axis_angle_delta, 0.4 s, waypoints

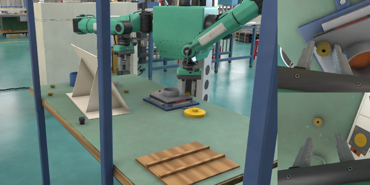R 444 -139 922, 1 0 -100, 99 -12 1, 42. L 395 216 835, -2 -2 -100, 58 -81 1, 35. Base. Camera 1730 880 1262, -78 -56 -28, -58 81 1

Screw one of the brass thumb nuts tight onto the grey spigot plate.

right position: 0.0 0.0 0.0
left position: 0.0 0.0 0.0; rotation: 0.01 0.02 1.00 54.7
base: 0.0 0.0 0.0
